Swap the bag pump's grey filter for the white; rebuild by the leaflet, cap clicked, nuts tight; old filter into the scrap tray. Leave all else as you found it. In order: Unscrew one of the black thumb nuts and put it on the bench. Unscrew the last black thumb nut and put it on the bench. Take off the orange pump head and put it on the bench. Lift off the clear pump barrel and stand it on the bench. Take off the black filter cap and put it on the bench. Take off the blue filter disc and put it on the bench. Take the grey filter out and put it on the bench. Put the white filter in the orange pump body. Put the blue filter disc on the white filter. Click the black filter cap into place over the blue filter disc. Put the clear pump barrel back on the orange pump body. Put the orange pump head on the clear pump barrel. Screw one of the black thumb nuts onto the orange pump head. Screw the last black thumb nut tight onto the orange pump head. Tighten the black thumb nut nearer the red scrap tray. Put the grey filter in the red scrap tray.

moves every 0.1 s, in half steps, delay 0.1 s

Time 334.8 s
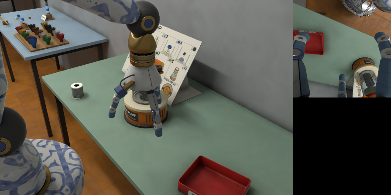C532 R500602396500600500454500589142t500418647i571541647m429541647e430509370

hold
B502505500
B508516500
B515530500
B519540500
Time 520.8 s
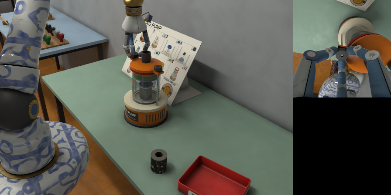C532 R492601496500600500517500401023t500481646i517510646m482509646e434526440

R501496497502608499500t500508497i490497496m510494495
R501494497499572498500t500503499i497499499m504498499
R501492497499526498500t500499500i501500500m500501500
R501494497498460501500t500499500i501500500m499500500
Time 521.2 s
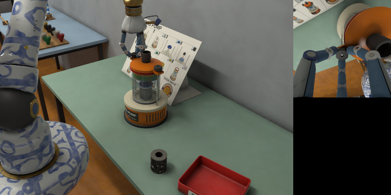C532 R492600496500600500465500406026t500480647i517510646m481510647e431527442

R499496498498408501500t500498500i502501500m499500499e511496489
R500498500498382501500t500498499i503501500m499501499
R498498501498378501500t500497499i503502500m498502499
R500500500498378501500
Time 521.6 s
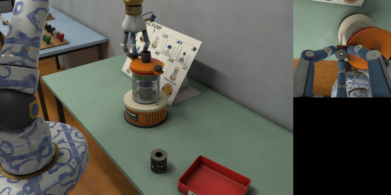C532 R492600496500600500539500408031t500477646i520511646m479511646e435526439

R500500500498378501500i502501500
R500500500498376501500i502501500m499501500
R500500500501376502500
R500500500501378502500
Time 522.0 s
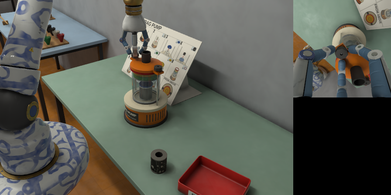C532 R492600496500600500596500473035t500475646i522512646m477512646e439524436

R500500500498378501500
R500500500498378501500e512498493
R502500499498378501500m499502501
R498500501498378501500
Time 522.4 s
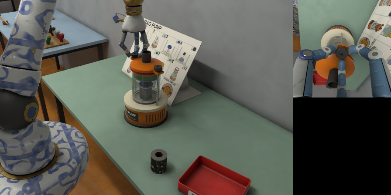C532 R492600496500600500581500558035t500475646i522512646m478512646e442524433

R498500501498378501500
R500500500498378501500
R500500500498380501500
R500500500498380501500
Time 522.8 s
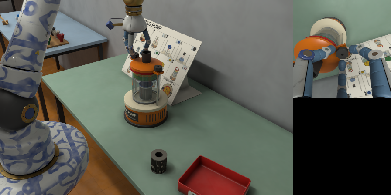C532 R492600496500600500506500600036t500475646i522512646m477513647e445523431

R500500500501378502500
R500498500501378502500
R500498500498378501500
R500500500497378499500t500499501e509500495
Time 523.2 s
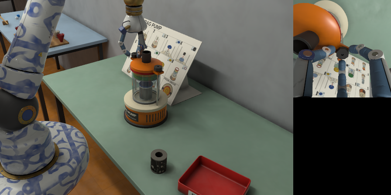C532 R492599496500600500426500567036t500475646i522512646m477513647e449523429

R500502500500378500500
R497500499500378500500
R500500500500378500500t500503500i498499501m503498500
R500502500500378500500t500506500i496498501m505497500
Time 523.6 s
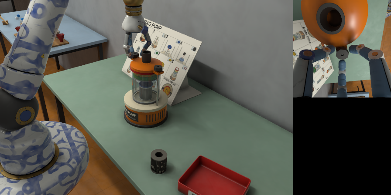C532 R492600496500600500401500485036t500474647i522512646m477513647e452523427

R500504500500386500500i496498500
R500502500500428500500t500506500i495497500m505497500
R500500500500472500500i499499500m505497500
Rt500502499i499499499m502499499
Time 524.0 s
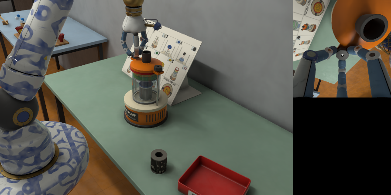C532 R492600496500600500424500435026t500479648i518512647m482510647e454524425

Rt500506497i494495497m507497496
R500500500500508500500t500510495i488492494m512494493
R500500500500546500500t500515493i483489490m518490490
R499500498500586500500t500516493i482489490m519490490
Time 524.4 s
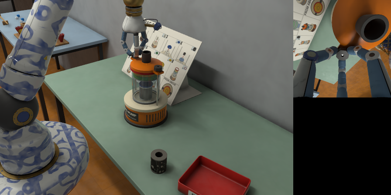C532 R492600496500600500416500446024t500481646i518510646m483510646e454524426

R499498498500606500500t500516492i480489489m519488489
R500498500500610500500t500517492i478489488m520487488
R500498500500608500500i478490488
R500498500502608499500e479498512
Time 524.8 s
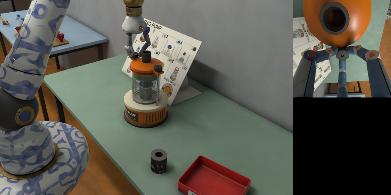C532 R492600496500600500402500520023t500481646i517509646m484510646e451523428

R500498500502610499500
R500498500500610500500t500514493i480492489m516487490
R500500500500610500500t500512495i481494491m513488492
R498500501502610499500i480495491
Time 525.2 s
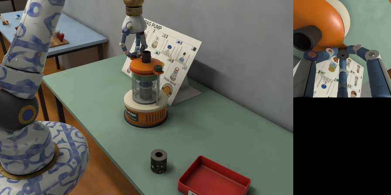C532 R492600496500600499446501584023t500482646i519509646m485511646e447523430

R498500501503610501500t500513494i478493489m515486490
R500500500503610501500t500515493i476492487m518485488
R501500502502610499500t500516492m520485487
R503498501502610499500
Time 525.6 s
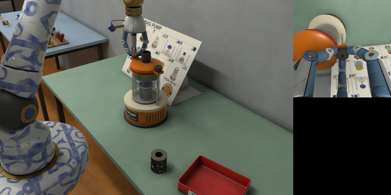C532 R491600496500600500523500597023t500481646i517509646m483510646e444523431

R503498501502604499500m520486487
R503498501502598499500
R502498499500582500500
R504498499500568500500
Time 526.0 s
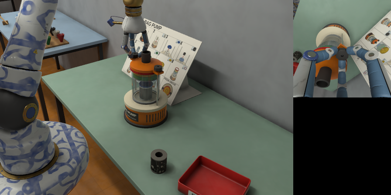C532 R491601496500600500580500559023t500481646i517509646m483510646e442524433

R504498499502562499500
R504498499502562499500t500515493i479494490m518487489
R504498499502560499500t500517492i477493488m520486487
R504498499500560500500e487502511
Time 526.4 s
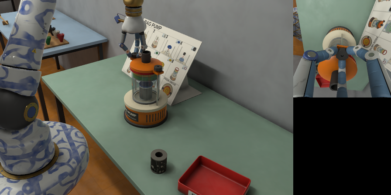C532 R491601496499600500598500519023t500481646i517509646m483510646e441524434

R504498499500560500500
R504498499499560498500
R504498499501560497500
R504498499501560497500
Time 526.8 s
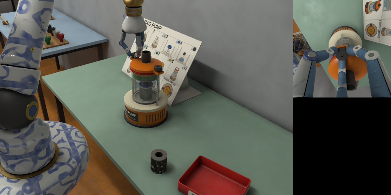C532 R491601496500600500597500475023t500481646i516509646m483509646e438524437

R503496497500560500500
R503496497500560500500
R503496497502560499500
R503496497502562499500
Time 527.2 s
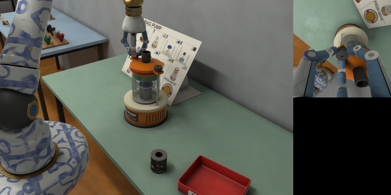C532 R491601496500600500577501436023t500481646i517509646m483510646e437525438

R503496497500562500500
R503496497499560498500i476494488m519485487
R503496497499560498500
R501496497500558500500
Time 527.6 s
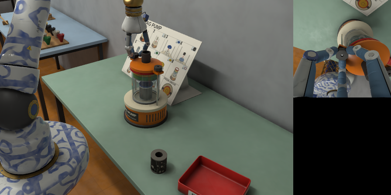C532 R491601496500600500543500410023t500481646i517509646m484510646e435525439

R503496497500544500500i475496487m519484487
R503496497502530499500
R501496497499524498500m518482487
R501496497499522498500
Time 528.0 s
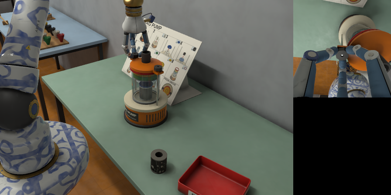C532 R492601496500600500519500402022t500481646i517508646m484511646e434526440

R500500500500498500500i474498487
hold
hold
R499498498500502500500
